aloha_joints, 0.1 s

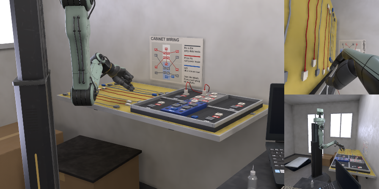R joints -77 -4 117 -41 -72 -15, 339 404 93, 71 -21 -67, 28 96 0, 15, tips 20 32 149, 21 80 150, 8 52 90, -13 48 79. Torso joints 731. Base. Camera 111 -1481 531, 15 96 -24, 99 -16 -2
[-1.348, -0.073, 2.036, -0.717, -1.249, -0.263, 0.13, 0.020, 0.032, 0.149, 0.021, 0.080, 0.150, 0.008, 0.052, 0.090, -0.013, 0.048, 0.079, 0.731, 0.000, 0.000, 0.000]

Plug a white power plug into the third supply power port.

[-1.431, -0.019, 1.968, -0.845, -1.397, -0.102, 0.13, 0.020, 0.032, 0.149, 0.021, 0.080, 0.150, 0.008, 0.053, 0.089, -0.013, 0.048, 0.080, 0.731, 0.000, 0.000, 0.000]
